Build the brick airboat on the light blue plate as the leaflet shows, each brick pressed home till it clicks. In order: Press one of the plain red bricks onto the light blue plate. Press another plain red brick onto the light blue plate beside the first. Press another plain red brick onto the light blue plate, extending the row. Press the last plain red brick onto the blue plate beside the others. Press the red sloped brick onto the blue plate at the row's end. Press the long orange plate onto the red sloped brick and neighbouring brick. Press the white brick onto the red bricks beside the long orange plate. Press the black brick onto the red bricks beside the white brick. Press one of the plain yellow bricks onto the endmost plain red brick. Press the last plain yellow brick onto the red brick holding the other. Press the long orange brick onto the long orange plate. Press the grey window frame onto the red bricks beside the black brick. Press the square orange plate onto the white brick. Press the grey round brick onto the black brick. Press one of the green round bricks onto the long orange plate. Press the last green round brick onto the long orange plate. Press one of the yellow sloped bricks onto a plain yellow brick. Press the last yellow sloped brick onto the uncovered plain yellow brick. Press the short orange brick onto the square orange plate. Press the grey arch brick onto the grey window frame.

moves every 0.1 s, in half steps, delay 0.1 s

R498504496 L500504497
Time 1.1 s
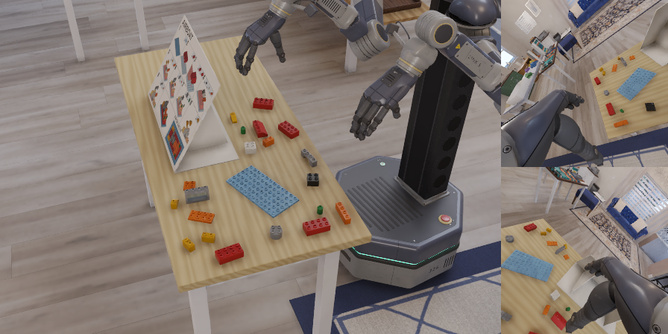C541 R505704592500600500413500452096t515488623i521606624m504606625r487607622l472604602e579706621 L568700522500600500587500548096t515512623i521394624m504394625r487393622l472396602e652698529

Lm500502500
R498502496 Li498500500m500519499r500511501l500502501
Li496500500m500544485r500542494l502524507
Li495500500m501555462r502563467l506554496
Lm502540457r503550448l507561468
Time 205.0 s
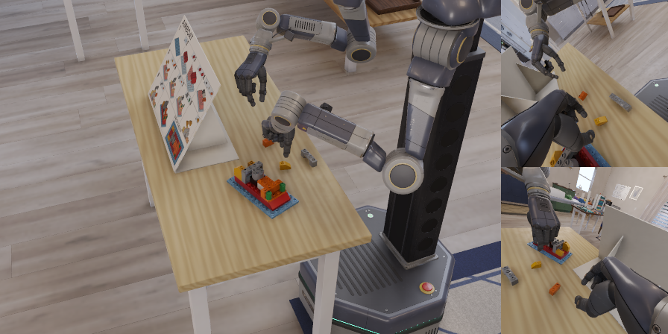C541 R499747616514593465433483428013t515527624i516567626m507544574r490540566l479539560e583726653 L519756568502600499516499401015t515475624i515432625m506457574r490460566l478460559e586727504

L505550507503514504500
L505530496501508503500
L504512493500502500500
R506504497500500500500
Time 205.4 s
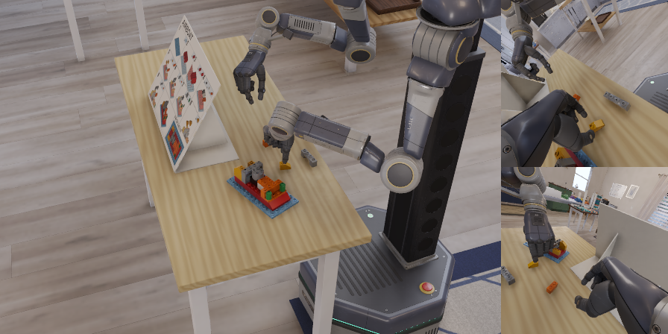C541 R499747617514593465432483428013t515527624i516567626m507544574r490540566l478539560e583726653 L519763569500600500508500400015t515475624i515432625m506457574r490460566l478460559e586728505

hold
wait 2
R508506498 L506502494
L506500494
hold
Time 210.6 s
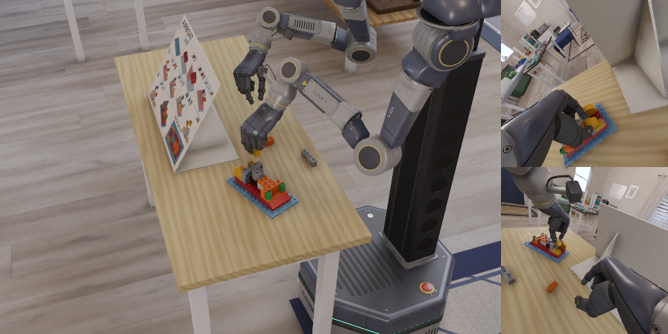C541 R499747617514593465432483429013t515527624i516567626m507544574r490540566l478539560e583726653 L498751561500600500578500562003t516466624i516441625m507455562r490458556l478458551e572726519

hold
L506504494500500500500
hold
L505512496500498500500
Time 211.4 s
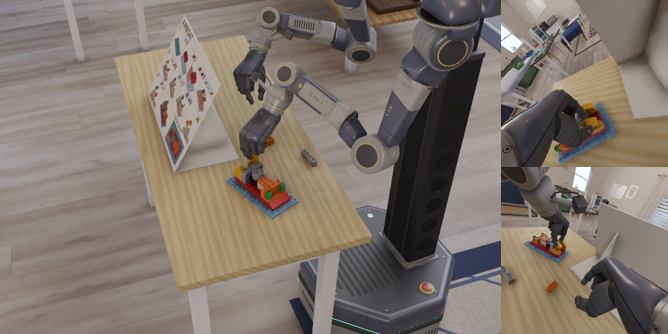C541 R499747617514593465432483429013t515527624i516567626m507544574r490540566l478539560e583726653 L498756561499600499575501566003t516466624i516441625m507455562r490458556l478458551e574727519

L504516493
L506510494
L507506492
L506506494
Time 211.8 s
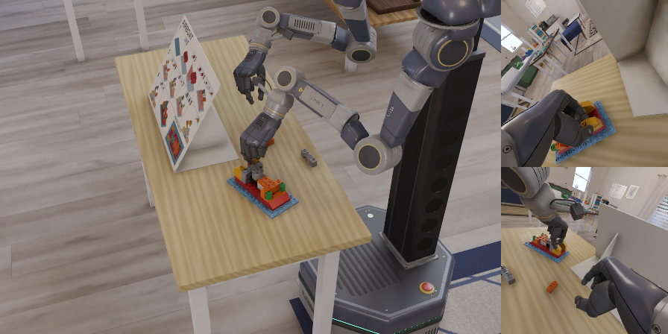C541 R499747617514593465432483429013t515527624i516567626m507544574r490540566l478539560e583726653 L498758560499600499575501566003t516466624i516441625m507455562r490457556l478458551e575727519

hold
L502510496
L502512496
L505514496
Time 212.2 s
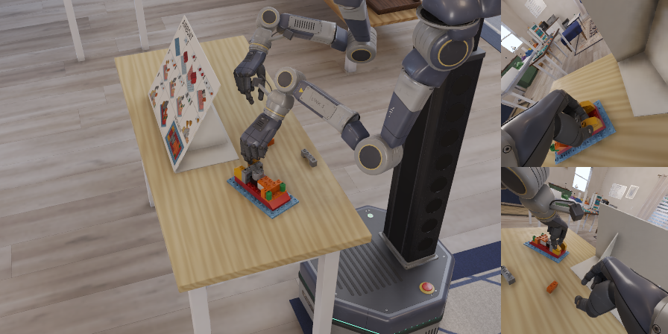C541 R499747617513593465432483429013t515527624i516567626m507544574r490540566l478539560e583726653 L498759561499600499575501566003t516466624i516441625m507455562r490457556l478458551e575727519

L505516496
L503516495
hold
hold
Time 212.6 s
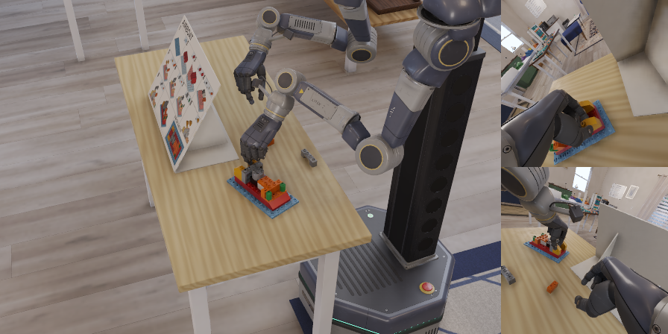C541 R499747617513593465432483429013t515527624i516567626m507544574r490540566l478539560e583726653 L498759560498600499575502566003t516466624i516441625m507455562r490457556l478458551e575727519

hold
R505504496t500491500i500508500 L505512496t502492498i501508498
R507506492503500499500t500490500i500510500 L505508496t500499500i500500501
R513514480508504502500t500491500 L505506496t500501500i500499500
R520524463514508503500 L505504496t500503500i500498500
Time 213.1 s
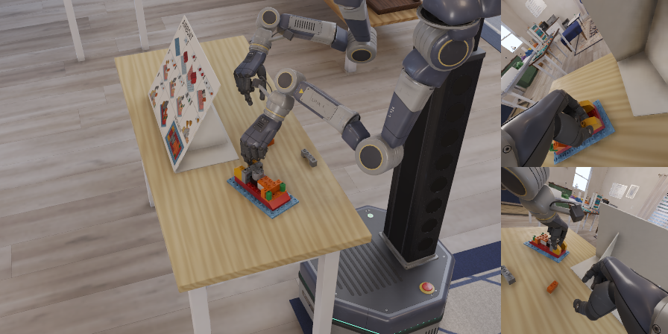C541 R500749615513593466432484429026t515519624i516576626m507544574r490540566l478539560e585726653 L498760561499600499575501566005t516467624i516439626m507455562r490457556l478458551e575727520

R528534449524514506500i499501500e539478521 Lt500503500i500498499
R535542437534520509500 L505498496
R535544432536522509500 L505478491
R532540433535520508500 L506458481500502500500
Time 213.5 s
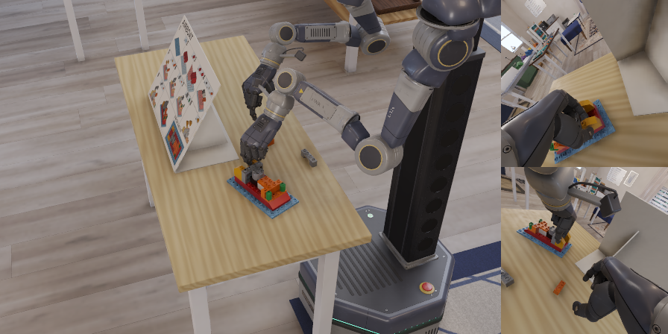C541 R505756604504599486423494436028t515517624i515577626m507544574r490540566l478539560e592721657 L498757560499600499575501566009t516470624i516437625m507455562r490457556l478458551e575727519

R525536445527514505500 L512460449503508499500t500501500i500499500m500501502r500501502l500501501
R519532460517510502500 L520474418506514501500i499498500m500502507r500501504l501501503
R514522478509504500500 L526488398509520500500t499502500m500502507l501502506e557516479
R509510491504500502500 L527496392510524499500m500502505r500501506l501500504
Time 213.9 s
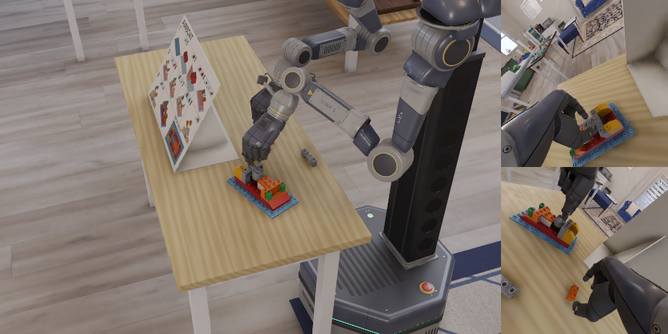C541 R508762597501600500418500442028t515517624i515577626m507544574r490540566l478539560e591722656 L501750545499600504581499559010t516471624i515435625m507457568r490458559l478460554e587731516

R505504496502500501500 L527498392512528500500m499500505l500500502
R504502497 L527498392512530500500m499499504r500501505l500500502
L526498391512532500500m500499504r500500502
L525498393513532498500r500500502
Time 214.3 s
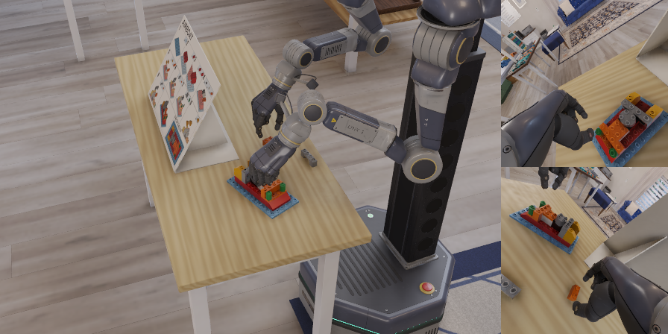C541 R508762597500600500418500442028t515517624i515577626m507544574r490540566l478539560e591722656 L506749523500599513592494540011t515472624i515435625m506457573r490460565l478460557e602733522

L525498393513532498500l501500502
L525496393511534497500
L524496394512532495500
L524496397510528494500l500501501e472482426
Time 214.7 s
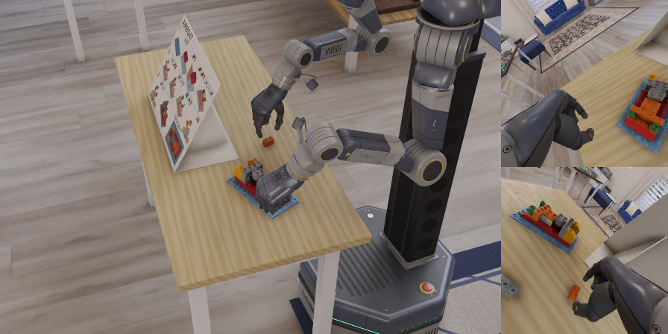C541 R508762597500600500418500442028t515517624i515577626m507544574r490540566l478539560e591722656 L511747500507597522598490517011t515472624i515435625m507457574r490460566l479460559e599732514

L522498402509524496500
L520498409506520497500
L516504429504514497500
L512510449504508497500
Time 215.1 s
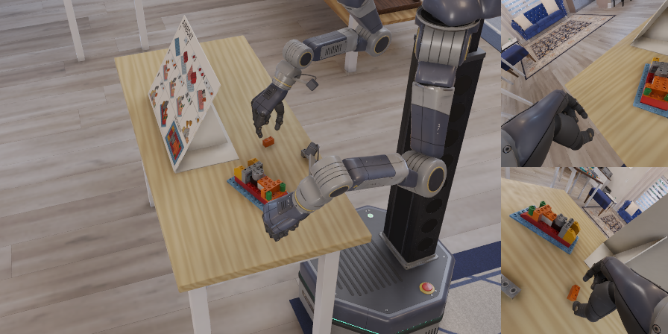C541 R508762597500600500418500442028t515517624i515577626m507544574r490540566l478539560e591722656 L516747481513596525599487501011t515472624i515435625m507457574r490460566l478461560e596727500

L508510473503504499500
L503506490500502500500
hold
L501502498
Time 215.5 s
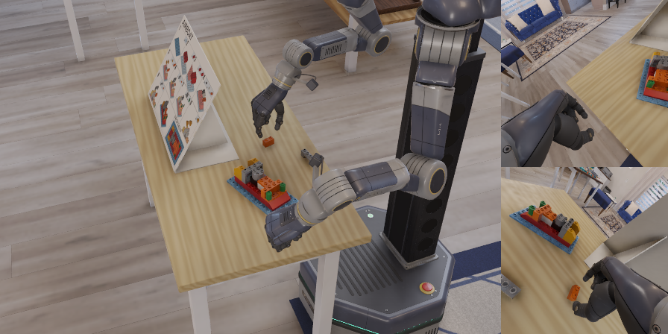C541 R508762597500600500418500442028t515517624i515577626m507544574r490540566l478539560e591722656 L516747478513596526599486499011t515472624i515435625m507457574r490460566l478461560e595726498

hold
hold
hold
L500504500
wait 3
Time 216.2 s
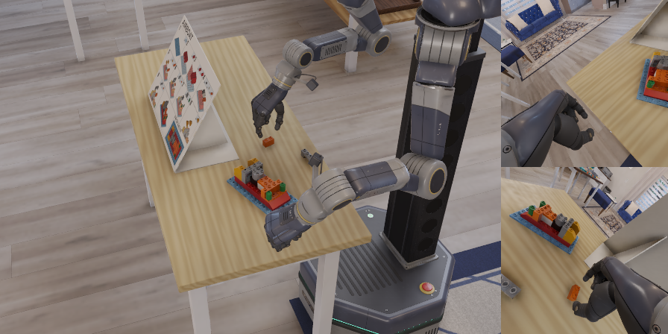C541 R508762597500600500418500442028t515517624i515577626m507544574r490540566l478539560e591722656 L516748478513596526599486499011t515472624i515435625m507457574r490460566l478461560e595727498

R506520494
R504536493
R503538495
R505532496
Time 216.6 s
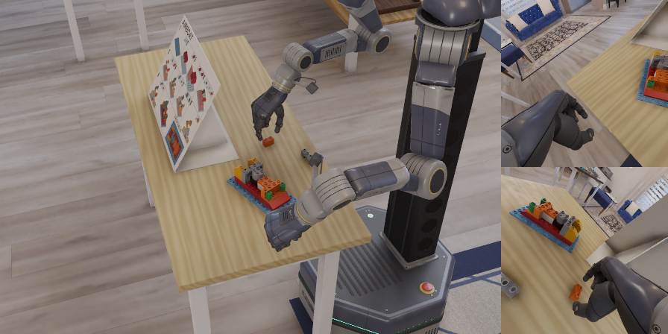C541 R508767597500600500418500442028t515517624i515577626m507544574r490540566l478539560e592722656 L516748478513596526599486499011t515472624i515435625m507457574r490460566l478461560e595727498

R507520495
hold
hold
R505502496
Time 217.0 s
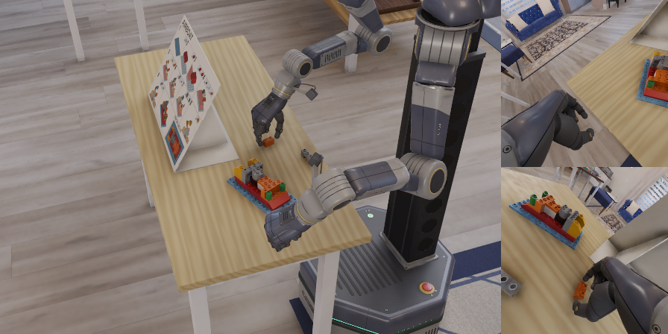C541 R508770597500600500418500442028t515517624i515577626m507544574r490540566l478539560e592722656 L516748478513596526599486499011t515472624i515435625m507457574r490460566l478461560e595727498

Rt500504500i500495500
Rt500512500i500487500
Rt500503500i501496500
Rt500507499i501493498m500500499r500500499l500500499
Rt501512497i502488496m500500497r500500497l501500497
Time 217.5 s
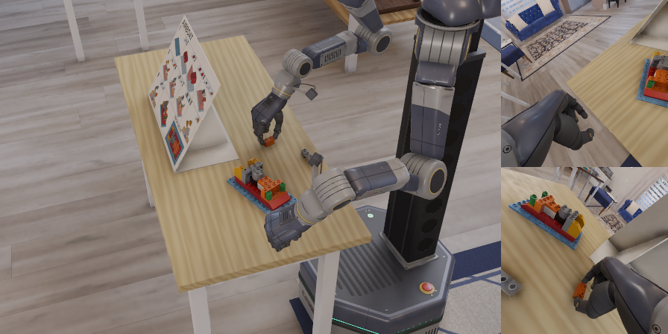C541 R508770597500600500418500442018t515523624i515569625m507544574r490540566l478539560e592722656 L516748478513596526599486499011t515472624i515435625m507457574r490460566l478461560e595727498

Rt501520495i502481494
R505500496i502483495m500500497r500500497l501501497
R505484496m500500497r500500497l501501497
R506462494m500500497r500500497
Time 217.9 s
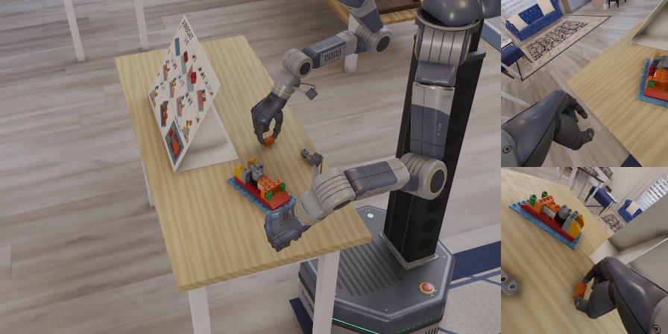C541 R508768597500600500418500442015t515526624i515567624m507544570r490540562l479540556e592722656 L516748478513596526599486499011t515472624i515435625m507457574r490460566l478461560e595727498

R507438492m500500497r500500497l500500498
R505422487500498500500
R502430462500496500500m500500497r500501497l500500498
R500450434501496498500
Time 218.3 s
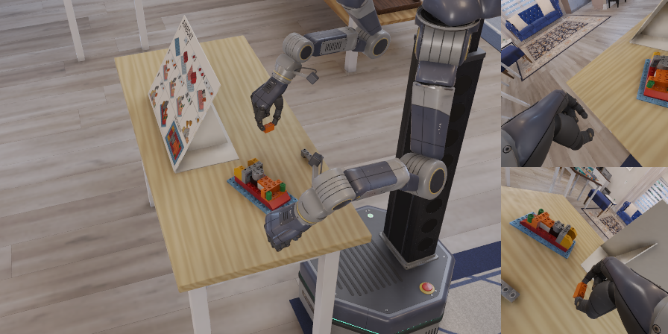C541 R508753594500600499419499441015t515526624i515567625m507544567r490540559l479540553e588725652 L516747478513596526599486499011t515472624i515435625m507457574r490460566l478461560e595727498

R498474412501496498500m500500497l500501498
R498494401501494498500
R497502398m500501498r499501499l500501499
R497502398500496500500
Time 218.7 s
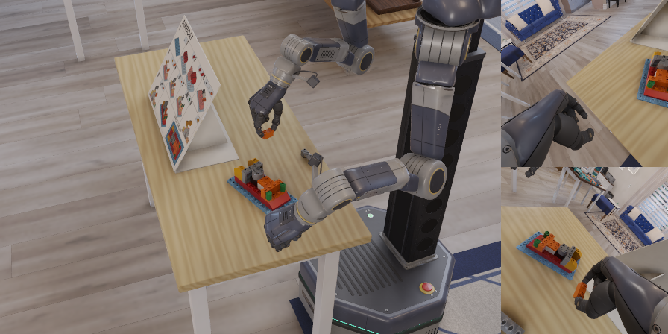C541 R507749574501600500421500439015t515526624i515567625m507544564r490541557l478541551e574732639 L516748478513596526599486499011t515472624i515435625m507457574r490460566l478461560e595727498

R496502400500494500500
R496504400500494500500r500502499l500501500
R496504407
R498504417499498502500
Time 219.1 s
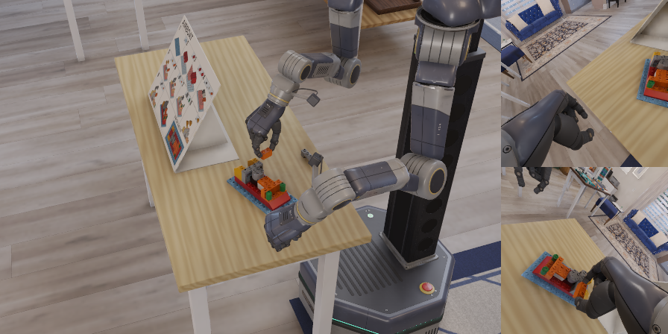C541 R505750553500600500423501436015t515526624i515567625m507545563r490543556l478542551e564733624 L516748478513596526599486499011t515472624i515435625m507457574r490460566l478461560e595727498

R499510436
R501516457500498500500
R503512479
R502506492
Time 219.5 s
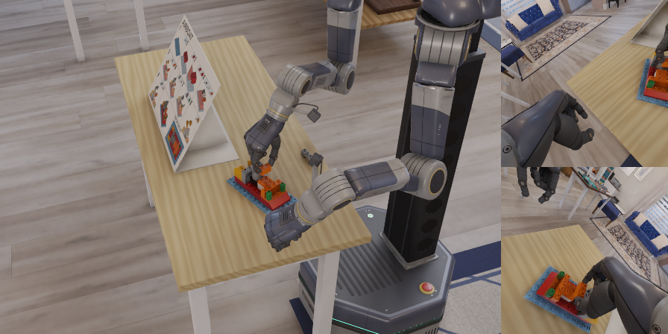C541 R505751543500600501424501435015t515526624i515567625m507545563r490543556l478542551e561733618 L516748478513596526599486499011t515472624i515435625m507457574r490460566l478461560e595727498

hold
hold
R501514498499502497500
R499526497501504494500
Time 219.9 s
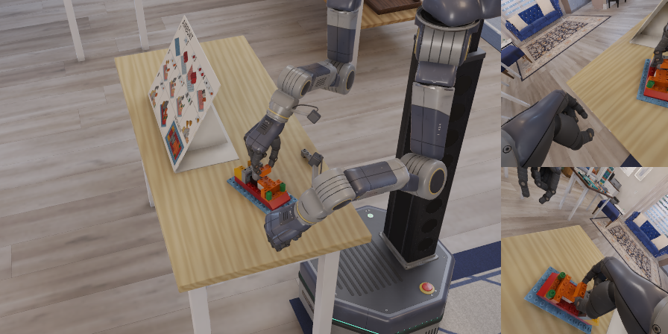C541 R505753543501600500424501436015t515526624i515567625m507545563r490543556l478542551e561733618 L516748478513596526599486499011t515472624i515435625m507457574r490460566l478461560e595727498

R499524497501504494500
R501516498
R501512498
R501510498
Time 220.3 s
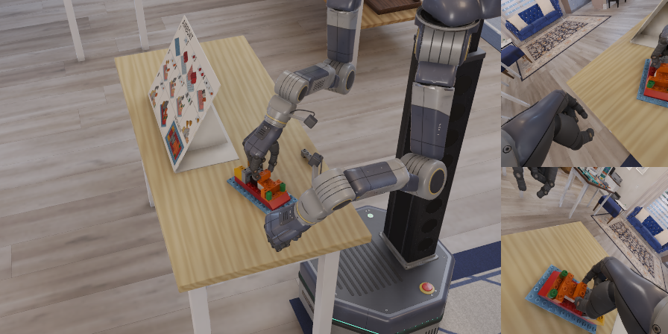C541 R504756543503600500422503437015t515526624i515567625m507545563r490543556l478542551e561733618 L516748478513596526599486499011t515472624i515435625m507457574r490460566l478461560e595727498

R500506500
hold
R502506501
R503508499
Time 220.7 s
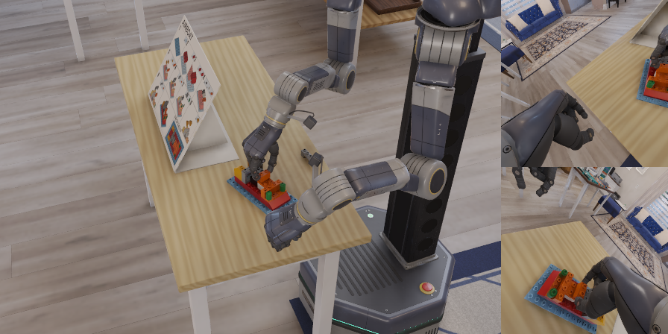C541 R504757543503600500422503437015t515526624i515567625m507545563r490543556l478542551e561733619 L516748478513596526599486499011t515472624i515435625m507457574r490460566l478461560e595727498

R504510497
R504514497
R504516497
R502516496
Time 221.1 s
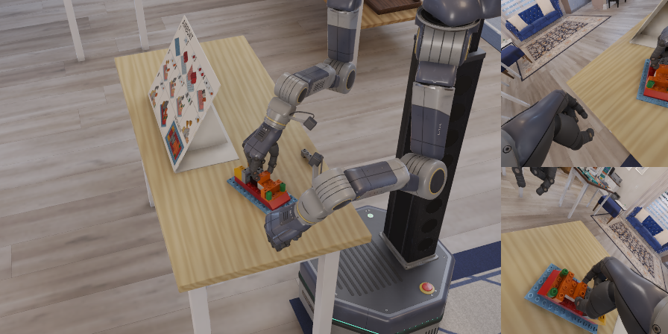C541 R504758543503600500422502437015t515526624i515567624m507545563r490543556l478542551e561733619 L516748478513596526599486499011t515472624i515435625m507457574r490460566l478461560e595727498

hold
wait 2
R503512499t501509498i502492498
R503508499t500501500i500500501
R504506497t500499500i500501500
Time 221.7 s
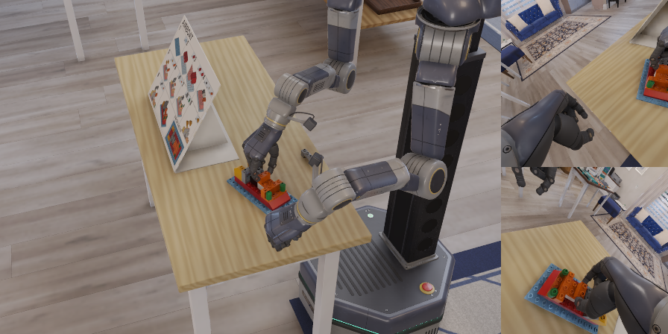C541 R504758543503600500422502437016t515525624i515567625m507545563r490543556l478542551e561733619 L516748478513596526599486499011t515472624i515435625m507457574r490460566l478461560e595727498

R504502497t500497500i500502500
Rt500496500i500503500
R504494497t500492500i500508500m500499503r500499502l500499501
R506474501500498500500t500484500i500517500m500499507r500500504l501498505
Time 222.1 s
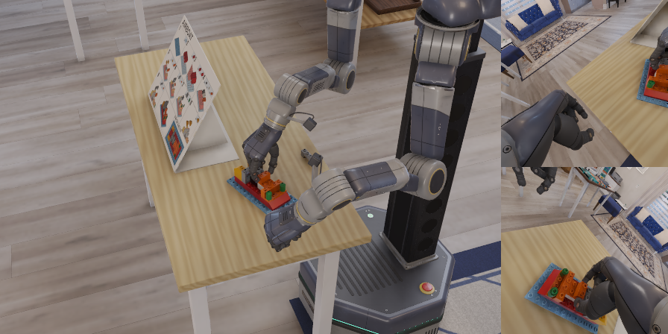C541 R504758543504600500422503437021t515522624i515571625m507545563r490543556l478542551e561733619 L516748478513596526599486499011t515472624i515435625m507457574r490460566l478461560e595727498

R515456510500492500500t500481500i500520500m500498507r500499504l500499503
R536464531500476500500m499500506l501498503
R556482551500458500500m499500504r500497504l501498503
R561494559501446503500m500500503r500498504
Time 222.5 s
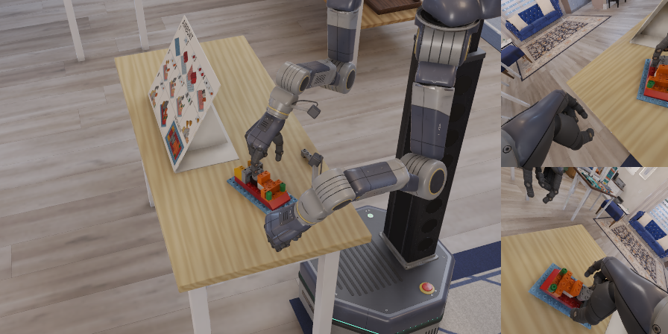C541 R509750549503600501431503428050t515503624i515591625m506544571r490542560l478539555e564733625 L516748478513596526599486499011t515472624i515435625m507457574r490460566l478461560e595727498

R559500555499442502500m500500502
R553502549500442500500r500500502l500500501
R550502546500444500500r500500502l500500501 L500504496
R549502543500444500500
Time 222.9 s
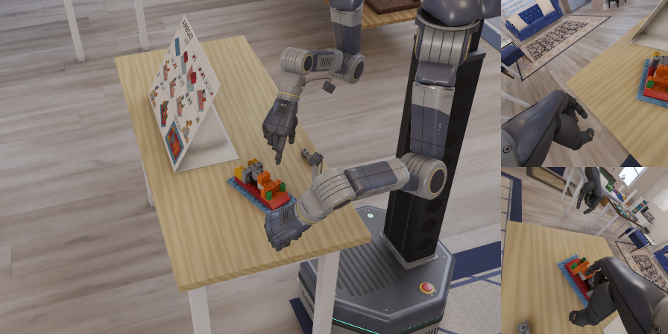C541 R521750561501600501468501405051t515501624i515592625m506544574r490540564l479538558e572732636 L516748478513596526599486499011t515472624i515435625m507457574r490460566l478461560e595727498

R550504546500442500500l500501501e532490538
R551504548500442500500
R550508546500442500500
R542530539500444500500
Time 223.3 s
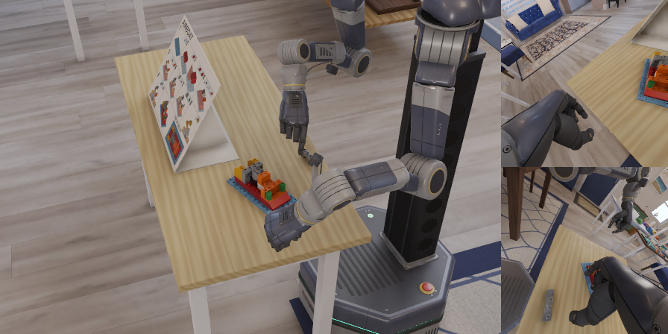C541 R532750572500600500510500401051t515501624i515592625m506544574r490540566l478539559e576731642 L516748478513596526599486499011t515472624i515435625m507457574r490460566l478461560e595727498

R534554530500450500500
R521560516500462500500
R509552505500474500500
R503532499502486501500
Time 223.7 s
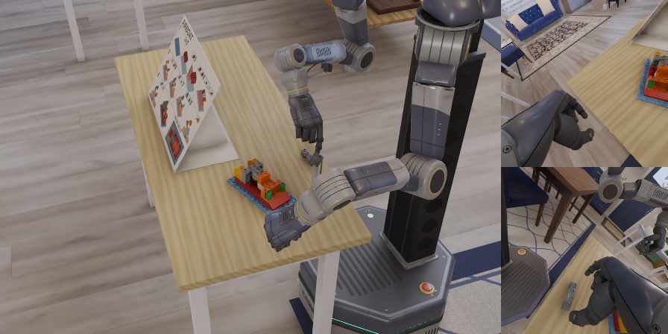C541 R537760578500600499542499409051t515501624i515592625m506544574r490540566l478539559e578730645 L516748478513596526599486499011t515472624i515435625m507457574r490460566l478461560e595727498

R502512496
hold
R502502496501500498500
hold
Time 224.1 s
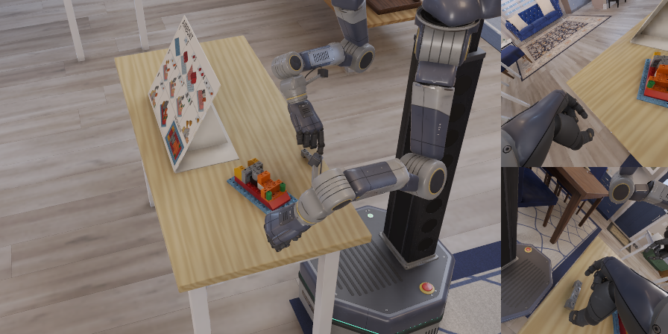C541 R537762578500600500546500411051t515501624i515592625m506544574r490540566l478539559e578730645 L516748478513596526599486499011t515472624i515435625m507457574r490460566l478461560e595727498

hold
hold
hold
R501518498
R499534497
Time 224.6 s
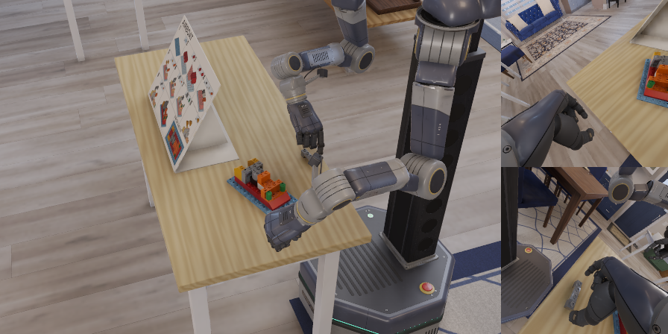C541 R537763577500600500546500411051t515501624i515592625m506544574r490540566l478539559e578730645 L516748478513596526599486499011t515472624i515435625m507457574r490460566l478461560e595727498

R499538497
R502532496
R504520497
hold
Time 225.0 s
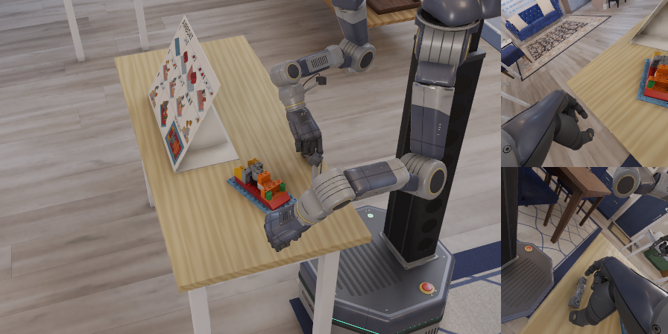C541 R537770577500600500546500411051t515501624i515592625m506544574r490540566l478539559e578730646 L516748478513596526599486499011t515472624i515435625m507457574r490460566l478461560e595727498

hold
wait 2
Rt500506500i500494500
Rt500508501
R501502498t501510501i501491501m500500499
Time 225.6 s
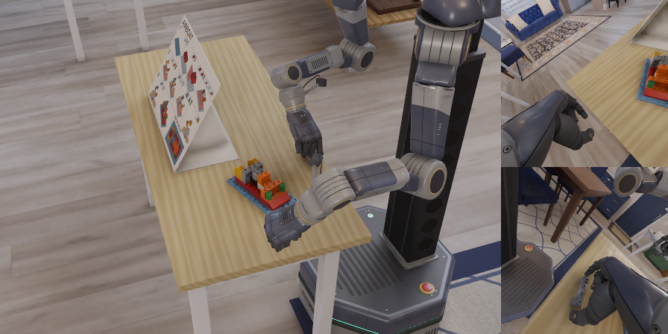C541 R537770577500600500546500411045t515506624i515587625m506544574r490540566l478539559e578730646 L516748478513596526599486499011t515472624i515435625m507457574r490460566l478461560e595727498

Rt500503500i500496500m500500501
Rt500498500i500499500
R502502496t500510499i500488499m500500499r500500499l501500499
Rt501524497i502477497m500500497r500500497l501500497
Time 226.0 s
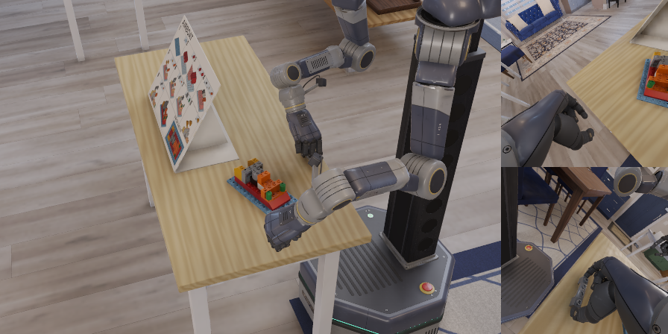C541 R537770577500600500546500411040t515508625i515583625m506544574r490540566l479539559e578730645 L516748478513596526599486499011t515472624i515435625m507457574r490460566l478461560e595727498

Rt502532494i503469494
R504498497t502529496i503471495m500500497r500500497l501500497
R503478499t502528495m500500497r500500497
R501454498502504501500t502525496i502474496m500500497l500501498
